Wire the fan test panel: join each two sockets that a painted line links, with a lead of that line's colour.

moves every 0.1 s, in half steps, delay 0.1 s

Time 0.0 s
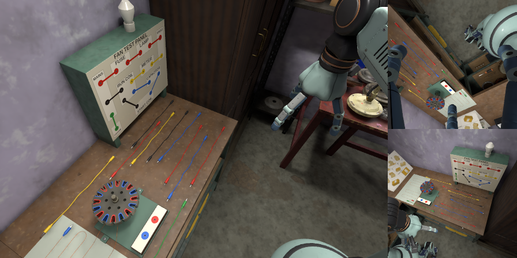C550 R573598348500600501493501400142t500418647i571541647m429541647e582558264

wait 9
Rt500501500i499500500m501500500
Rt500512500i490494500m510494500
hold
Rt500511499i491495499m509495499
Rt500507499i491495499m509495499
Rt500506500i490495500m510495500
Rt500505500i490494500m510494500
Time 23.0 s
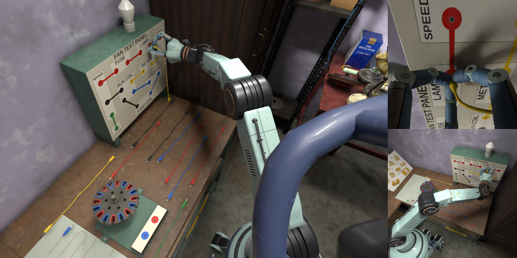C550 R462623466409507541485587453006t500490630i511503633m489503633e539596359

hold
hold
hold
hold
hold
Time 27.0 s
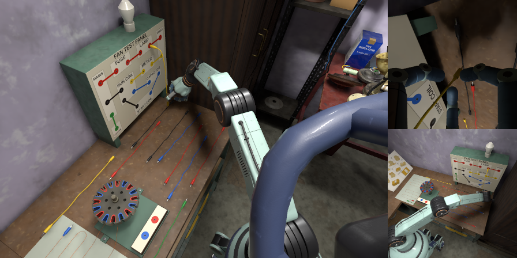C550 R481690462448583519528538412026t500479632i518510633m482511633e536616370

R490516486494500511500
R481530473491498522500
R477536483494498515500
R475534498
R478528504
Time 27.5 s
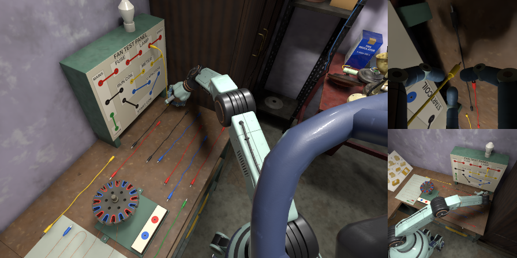C550 R477696459440578515525537410026t500479632i518510633m482511633e535619371

R486516502
R494508501
hold
hold
Rt500505500i496498500m504498500
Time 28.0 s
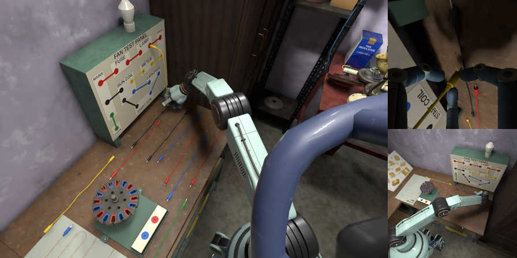C550 R474700459440578515525537411026t500479632i518510633m482511633e534621371

hold
Ri496498500m504498500
Rt500504500i496497500m504497500
Ri496497500m504497500
Rt500503500i496497500m504497500
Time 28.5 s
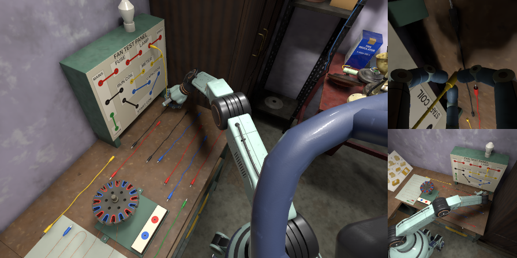C550 R474699459440578515525537411013t500485632i513507633m487507633e534621371

Rt500504500i495498500m505498500
Rt500499500i495498500m501500500
Rt500499500i499500499m501499499
Rt500503498i496498496m505496496
Rt500507496i493496494m509494493
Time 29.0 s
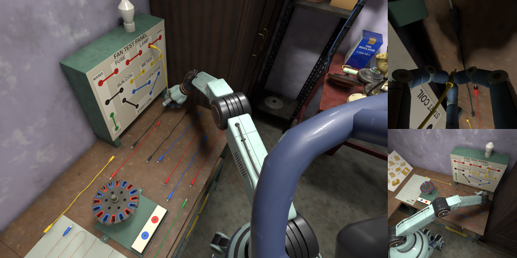C550 R474699459440578515525537411009t500486633i509505632m489506633e534621371

Rt500509495i491494493m511494492
hold
hold
Rt500504497i495497496m506495495
hold
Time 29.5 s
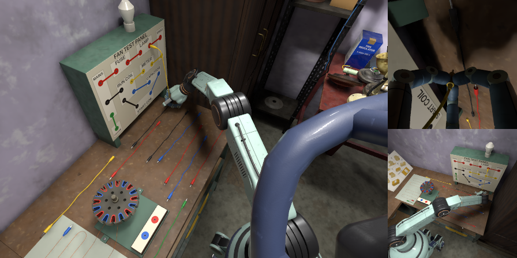C550 R474699459440578515525537411006t500488632i508505632m490506632e534621371

hold
R504474499502502502500i496497497
R510446498505500503500
R514426502518492511500
R516422510529484518500
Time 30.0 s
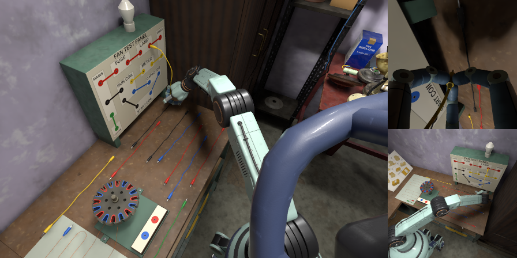C550 R476690459436575519525543414006t500487632i508504632m490506632e536613369

R517424519538482522500t500505496i495497496m506495495
R516432526546480523500t500506496i494496495m507494494
R514438526550480522500t500507496i493495495m508493494
R513442528553480524500t500507496m509493493
R515444530555482525500
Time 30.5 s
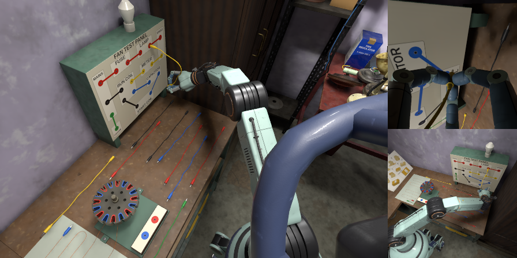C550 R479671466419549532526579445006t500487631i508504631m490505632e543606367

R515442530559482527500
R513442530561484526500
R509442533561488525500
R504440536554492522500
R494440537543494515500
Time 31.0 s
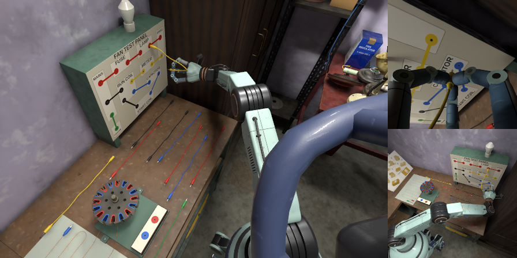C550 R482653475407510536510599497006t500487631i508504632m490505632e548614372

R481456532532494509500
R474476525521494505500
R475490518515496504500
R482496511511496504500
R490498504507498503500
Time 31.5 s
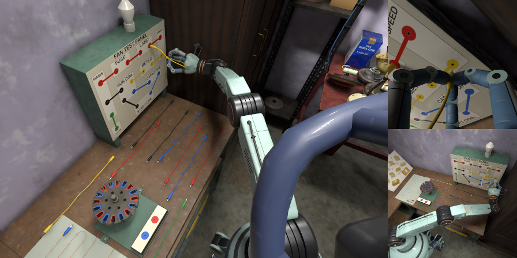C550 R476646481405499532504598517006t500487631i508504632m490505632e547627377

hold
hold
Rm508492493
R498500500500502500500
R496500503498508500500
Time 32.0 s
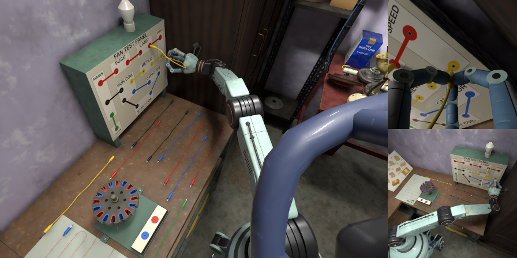C550 R476646481406498533504598518006t500487632i508504632m490505632e547627377

R494500503496514501500
R490500504498512500500
R487500504
R487500506
R489500508
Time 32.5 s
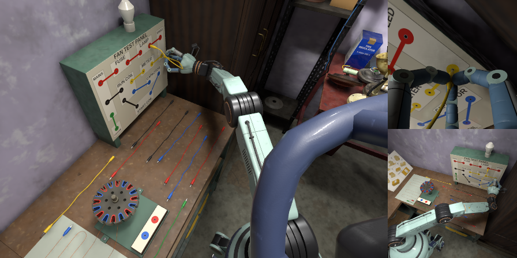C550 R473646482408498540505599516006t500487632i508504632m490505632e544623375

hold
hold
hold
R490500504t500512491i488492489m515489487
R487500506t500518486i482488481m521486478
R483500509i481488481m522486478
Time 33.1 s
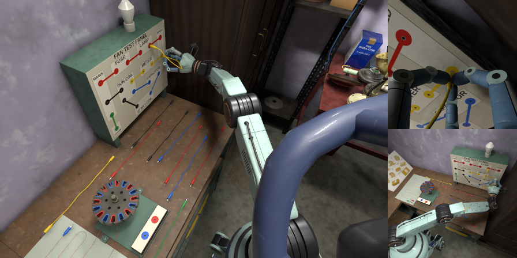C550 R473646483408498540505599516006t500487631i508504631m490505632e544625376

R483500509
R481500507
R477500510
R474500512t500517487i479488478m524488478
R473500510
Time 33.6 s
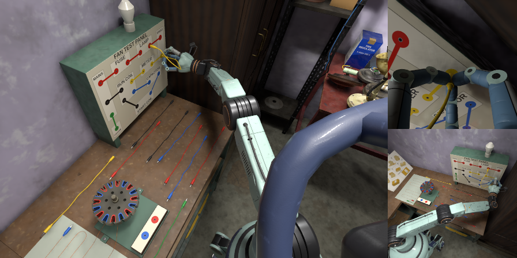C550 R471645484408498540505599516006t500488631i508504631m489505632e543629376

hold
R481502507
hold
hold
R490500504t500513492i484491486m520489484
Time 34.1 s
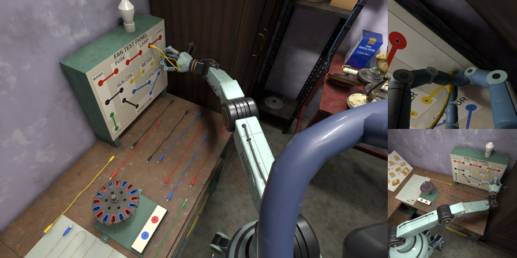C550 R470645484408498540505599516006t500488630i507504630m489506632e543630377

R500500502t500504498i494496496m508496496
R500500500t500499500i501500500m499500500
Rt500497500i503502500m498502500
Rt500496500m497502500
hold
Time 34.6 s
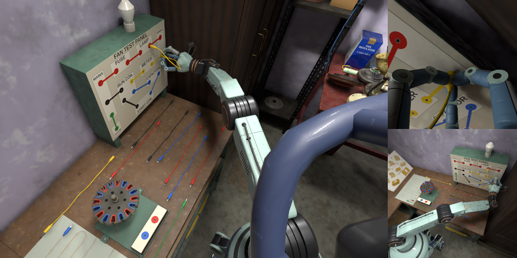C550 R470645484408498540505599516010t500486631i509505630m487507632e543628376

Rt500499500
R502500500t500496501i507504501m495503500
R513500494494502499500t500496501i507504501
R527500490488504498500t500496501i507504501
R540502485485506496500t500497501i504502501
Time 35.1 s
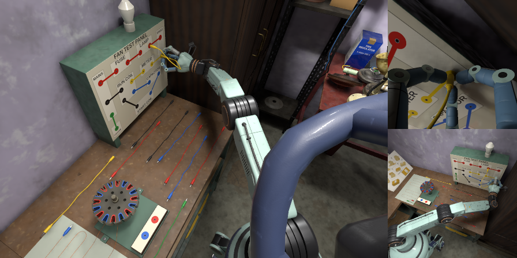C550 R472646484409499541505599513022t500481631i515509631m482509632e544623375

R550506484483508495500i502501501
R562508480481510495500
R569508475481512497500
R576504467481512497500
R579500461481512495500
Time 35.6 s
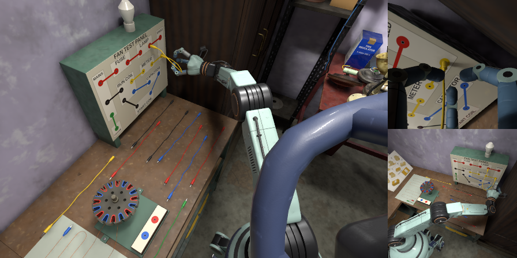C550 R488648478413509549508600496026t500479632i518510632m481510632e549605368

R582498458483514495500
R582494454482514499500
R568488456471514511500
R553480463461516521500
R538476470454518530500
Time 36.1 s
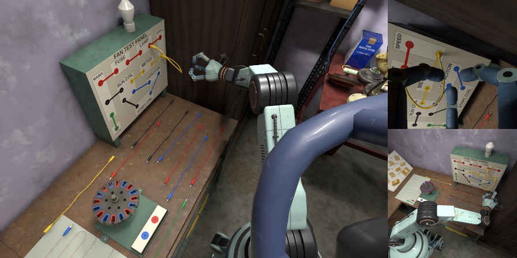C550 R509646467420518557503596473026t500479632i518510632m481510632e555588357

R526474471449518537500
R516470475448516539500
R513468478448514541500
R509468480448514543500
R503468481448514543500
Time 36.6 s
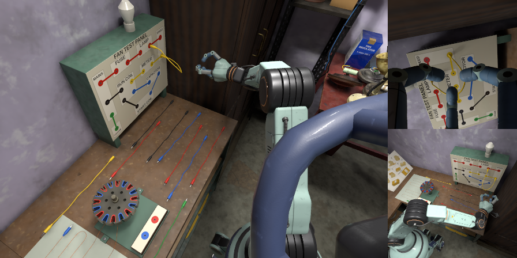C550 R515638460422518560466568435026t500479632i518510632m481510632e557580349

R501470482450514543500
R499470482450514543500
R499470482450512543500
R497472482451512545500
R495474483451512545500
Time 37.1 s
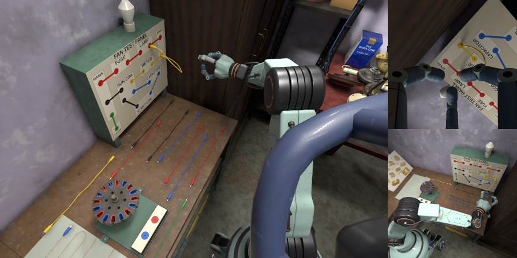C550 R515630455423516562439513421026t500479632i518510632m481510632e556575342

R491476481451510545500
R489476482451510545500
R485480480448508543500
R481486481450506543500
R479490483448506543500
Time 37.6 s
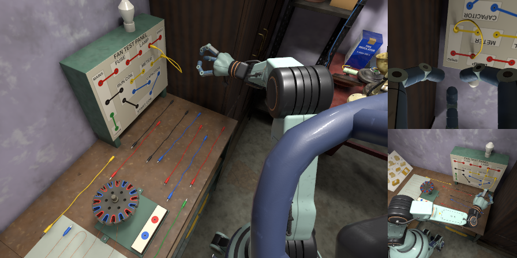C550 R512624449423514562440451436026t500479632i518510632m481510632e554571336

R477494485448506543500
R474498488448506543500
R470500491446504543500
R467500495446504543500
R468500501448504541500
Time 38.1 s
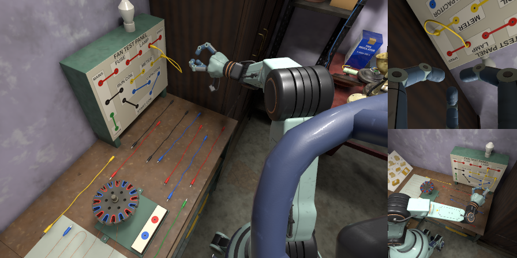C550 R505623446420513559467409475026t500479632i518510632m481510632e552571335

R466500505446502541500
R467500509446502543500
R467500511448502541500
R466502514446502541500
R464502516446502541500
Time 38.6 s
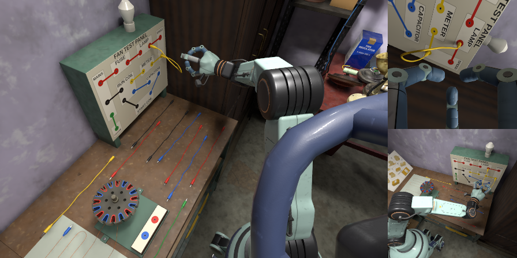C550 R496623448417510555504403525026t500479632i518510632m481510632e550574339

R463500520446500541500
R459502523446500541500
R457502523448500539500
R451500524451498536500
R450500528474494525500
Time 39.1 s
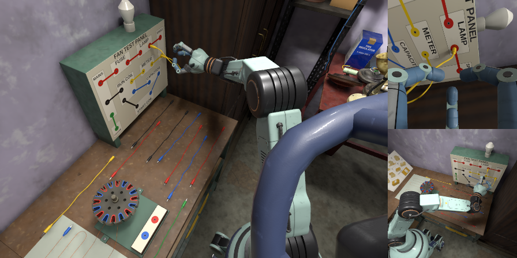C550 R484623454414506551535435568026t500479632i518510632m481510632e546580347

R448502529496492511500
R452502526507492503500
R461502521508494501500
R478500512
R494500503502500502500
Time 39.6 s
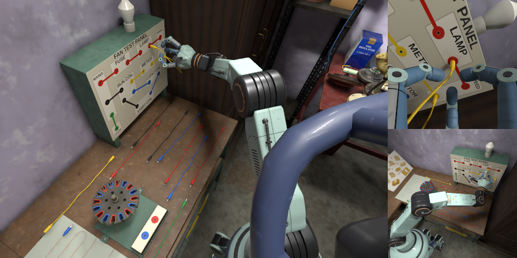C550 R472623460411501545536441572026t500479632i518510632m481510632e542588354

hold
R502500500
R498500502
R485500509
R472500515
